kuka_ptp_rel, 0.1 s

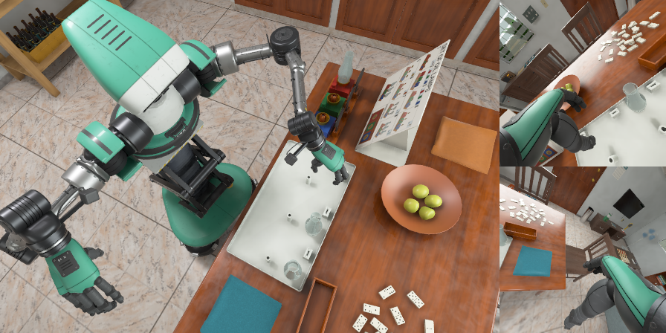R joints 109 83 -43 110 -98 114 -142, 397 -417 435, -1 -1 -100, 94 -34 0, 96, tips 15 -12 123, 21 106 124, 4 106 125, -13 107 122, -28 104 102. L joints 113 46 -95 99 67 -75 62, 611 170 210, -2 1 -100, -99 -11 2, 57, tips 14 -11 125, 24 -82 126, 7 -82 125, -10 -40 66, -22 -39 60. Torso joints 184. Base. Camera 755 -260 1092, -36 31 -88, 78 62 -10

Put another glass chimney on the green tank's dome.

R: PTP_REL {A1 -0.11, A2 0.23, A3 -0.02, A4 0.20, A5 0.13, A6 -0.15, A7 0.06}
L: PTP_REL {A1 -0.45, A2 -3.90, A3 -0.08, A4 -2.96, A5 -0.26, A6 0.30, A7 0.30}
L: GRIP(57.1)
